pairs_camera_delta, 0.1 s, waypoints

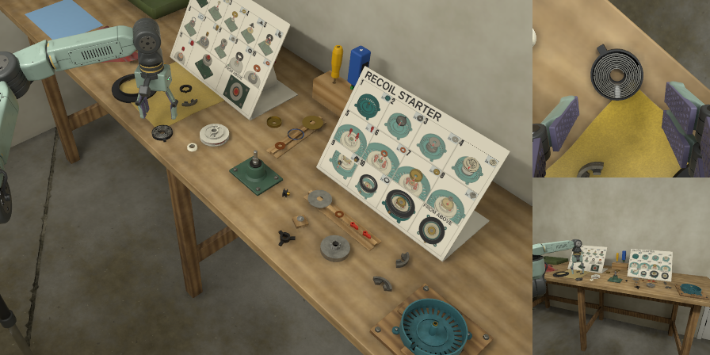R -301 -185 1713, 0 70 72, -98 -14 13, 74. Base. Camera 1163, 0 -70 -71

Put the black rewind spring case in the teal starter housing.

position x=+1 y=+4 z=+2 rotation rx=-0.2 ry=+0.3 rz=+0.6
